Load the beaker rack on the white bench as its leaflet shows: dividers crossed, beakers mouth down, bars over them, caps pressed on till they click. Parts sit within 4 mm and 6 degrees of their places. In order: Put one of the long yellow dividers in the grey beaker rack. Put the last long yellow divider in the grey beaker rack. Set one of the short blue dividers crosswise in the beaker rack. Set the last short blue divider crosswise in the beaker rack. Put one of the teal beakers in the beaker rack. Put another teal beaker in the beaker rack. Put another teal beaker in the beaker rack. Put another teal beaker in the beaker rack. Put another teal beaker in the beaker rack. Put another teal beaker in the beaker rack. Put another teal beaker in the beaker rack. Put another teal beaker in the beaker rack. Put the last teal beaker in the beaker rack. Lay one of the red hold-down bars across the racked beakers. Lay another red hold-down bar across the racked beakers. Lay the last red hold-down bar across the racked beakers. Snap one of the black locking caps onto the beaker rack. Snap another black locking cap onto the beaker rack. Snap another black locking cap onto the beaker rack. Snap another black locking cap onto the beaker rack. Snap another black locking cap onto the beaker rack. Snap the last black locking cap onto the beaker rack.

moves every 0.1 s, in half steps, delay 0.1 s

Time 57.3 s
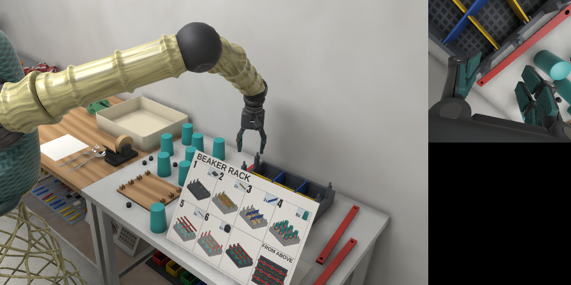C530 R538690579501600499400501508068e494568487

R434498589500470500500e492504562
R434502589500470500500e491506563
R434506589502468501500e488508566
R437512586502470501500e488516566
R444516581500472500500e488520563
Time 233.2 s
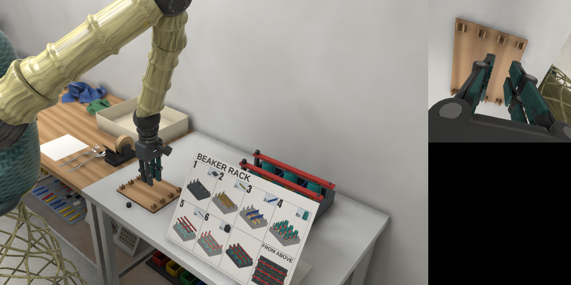C530 R447704538501600499436500423026e480541493

R432540468e542572497
R451536474
R470528485
R487520494
R496512499
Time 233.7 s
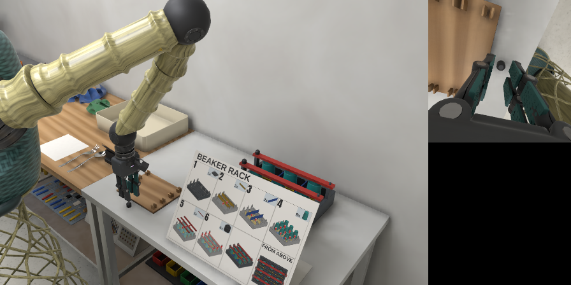C530 R433713531500600499436500423026e489556493

R498504499
hold
hold
hold
hold
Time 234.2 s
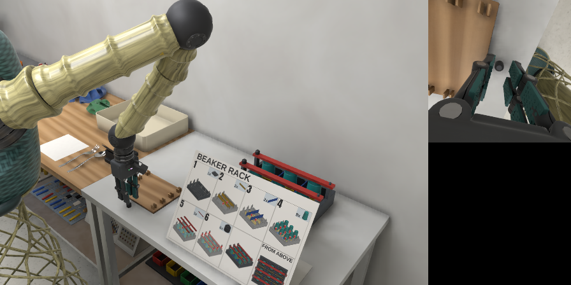C530 R433714531500600499436500423026e489557493

R500500500
R501502498
hold
R500500500
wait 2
R497514503
R496530505
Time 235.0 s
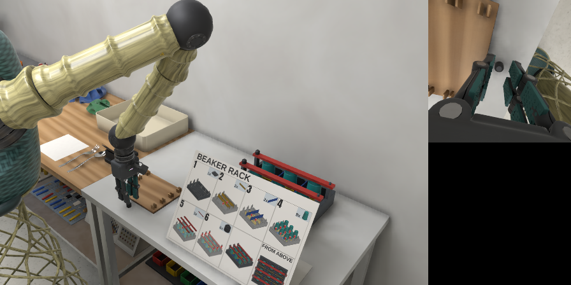C530 R433715531500600499436500423026e490558493

R497534503
R500528500
R498518499
R497510500
hold
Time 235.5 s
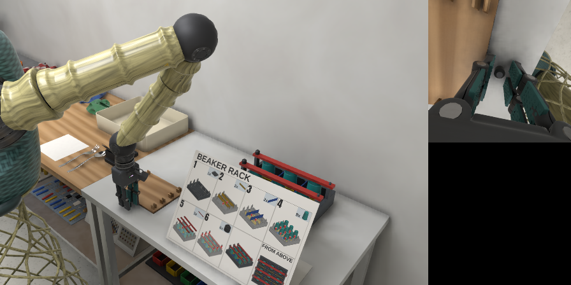C530 R433722531500600499436499423026e492566495

R500502500
hold
R500500500500500500474
hold
hold
